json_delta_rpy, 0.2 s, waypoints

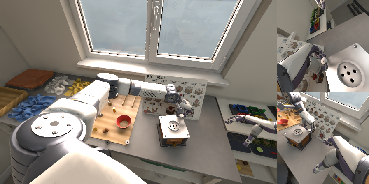R 632 -102 223, -34 26 -90, 61 79 0, 96, tips 15 -12 123, 21 106 124, 4 106 125, -13 107 122, -28 104 102. L 618 154 130, 0 0 -100, -77 64 0, 28, tips 14 -25 124, 23 -68 125, 6 -69 125, -10 -41 62, -21 -39 56. Base. Camera 111 55 754, 53 49 -69, 68 -74 0

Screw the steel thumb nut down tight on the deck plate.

{"right": {"position": {"x": -0.4, "y": 0.2, "z": 0.1}, "thumb": {"thumb_x": -0.1, "thumb_y": 0.1, "thumb_z": 0.0}, "index": {"index_x": 0.0, "index_y": -0.1, "index_z": 0.0}, "ring": {"ring_x": 0.0, "ring_y": -0.1, "ring_z": 0.0}, "little": {"little_x": 0.0, "little_y": -0.1, "little_z": 0.0}}, "left": {"rotation": {"roll": 0.0, "pitch": 0.0, "yaw": 20.5}, "grip": 0.31, "thumb": {"thumb_x": 1.0, "thumb_y": 1.0, "thumb_z": 0.0}, "index": {"index_x": 0.0, "index_y": -1.0, "index_z": 0.0}, "middle": {"middle_x": 0.0, "middle_y": 0.7, "middle_z": -0.2}, "ring": {"ring_x": 0.0, "ring_y": 0.0, "ring_z": 1.2}, "little": {"little_x": -0.1, "little_y": -0.1, "little_z": 1.3}}}
